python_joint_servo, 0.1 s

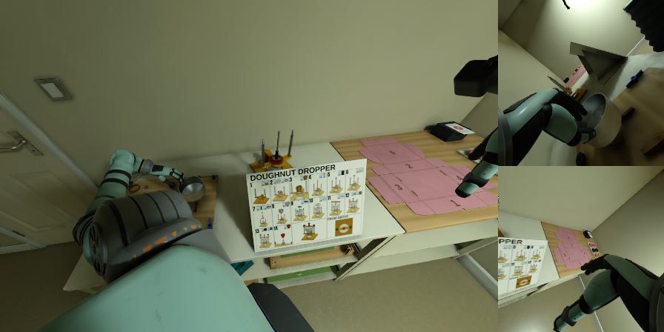R joints 137 46 -92 107 -110 92 -118, 405 10 482, 0 0 -100, 100 0 0, 81, tips 13 -10 103, 18 89 104, 3 90 105. L joints -32 43 60 67 148 -121 -53, 96 640 126, 28 -17 -95, -80 50 -32, 24, tips 13 -21 104, 18 -58 105, 3 -57 105. Torso joints 321. Base. Head 52 41. Camera 70 69 655, 42 59 -69, 79 -61 -4
right.servo_j([2.386, 0.798, -1.598, 1.869, -1.919, 1.600, -2.054])
right.gripper.move(0.081)
right.move_thumb(0.013, -0.010, 0.103)
right.move_index(0.018, 0.089, 0.104)
right.move_middle(0.003, 0.090, 0.105)
left.servo_j([-0.551, 0.758, 1.048, 1.171, 2.582, -2.104, -0.926])
left.gripper.move(0.024)
left.move_thumb(0.013, -0.021, 0.104)
left.move_index(0.018, -0.058, 0.105)
left.move_middle(0.003, -0.057, 0.105)
torso.move(0.321)
base.move(0.000, 0.000, 0.000)
head.move(0.910, 0.723)

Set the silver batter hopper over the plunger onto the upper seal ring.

left.servo_j([-0.540, 0.754, 1.045, 1.144, 2.572, -2.111, -0.947])
